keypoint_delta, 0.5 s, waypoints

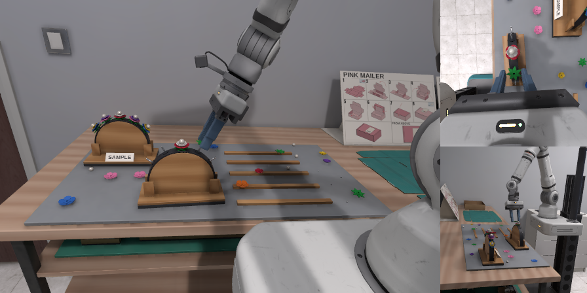R -23 211 500, -45 89 -9, -16 2 99, 34. Base. Camera 367, 2 41 91, 100 -5 0

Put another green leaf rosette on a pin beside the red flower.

R498504500498500504500500495
